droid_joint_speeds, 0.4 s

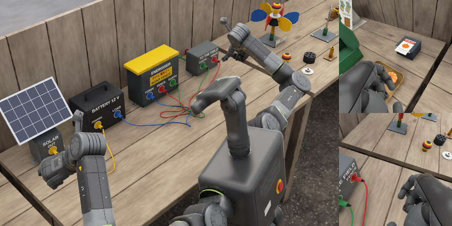R joints 142 98 -100 98 -124 107 -75, 380 -663 147, 44 4 -90, -31 -93 -20, 28, tips 16 18 106, 16 76 108, 6 44 74, -10 41 65, -22 40 58. L joints 151 70 -95 109 91 -96 86, 467 336 287, 21 -37 -90, -76 -64 9, 12, tips 17 -28 106, 17 -66 108, 7 -43 74, -10 -40 66, -21 -40 60. Torso joints 155. Base. Camera -244 975 1236, 38 -68 -63, -87 -49 0

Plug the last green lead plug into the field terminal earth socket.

[0.02, 0.03, 0.11, 0.09, -0.03, 0.13, -0.06, 0.71, 0.000, 0.000, 0.000, 0.000, 0.000, 0.000, 0.000, 0.000, 0.000, 0.000, 0.000, 0.003, 0.002, 0.000, 0.003, 0.00, 0.00, 0.00, 0.00, 0.00, 0.00, 0.00, 0.87, 0.000, 0.000, 0.000, 0.000, 0.000, 0.000, 0.000, 0.000, 0.000, 0.000, 0.000, 0.000, 0.000, 0.000, 0.000, 0.001, 0.000, 0.000, 0.000]
